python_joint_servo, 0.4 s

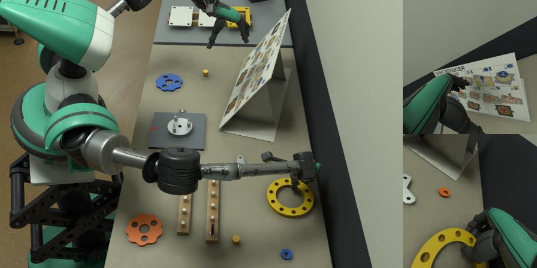R joints -55 131 46 58 151 -55 -65, 653 -362 17, -1 -1 -100, 64 77 -1, 23, tips 15 28 125, 21 66 126, 4 66 125, -12 65 122, -28 67 109. L joints 129 20 -76 84 78 -98 62, 554 8 302, 0 0 -100, -100 0 0, 96, tips 15 12 123, 21 -106 124, 4 -106 125, -13 -107 122, -28 -104 102. Torso joints 160. Base. Camera 141 -1041 1051, 21 67 -72, 95 -30 0
right.servo_j([-0.961, 2.294, 0.795, 1.016, 2.640, -0.959, -1.135])
right.gripper.move(0.023)
right.move_thumb(0.015, 0.028, 0.125)
right.move_index(0.021, 0.066, 0.126)
right.move_middle(0.004, 0.066, 0.125)
right.move_ring(-0.012, 0.065, 0.122)
right.move_little(-0.028, 0.067, 0.109)
left.servo_j([2.248, 0.356, -1.331, 1.470, 1.361, -1.715, 1.077])
left.gripper.move(0.096)
left.move_thumb(0.015, 0.012, 0.123)
left.move_index(0.021, -0.106, 0.124)
left.move_middle(0.004, -0.106, 0.125)
left.move_ring(-0.013, -0.107, 0.122)
left.move_little(-0.028, -0.104, 0.102)
torso.move(0.160)
base.move(0.000, 0.000, 0.000)

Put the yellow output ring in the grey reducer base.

right.gripper.move(0.007)
right.move_thumb(0.016, 0.042, 0.121)
right.move_index(0.021, 0.057, 0.123)
right.move_middle(0.004, 0.063, 0.124)
right.move_ring(-0.012, 0.060, 0.122)
right.move_little(-0.028, 0.061, 0.109)
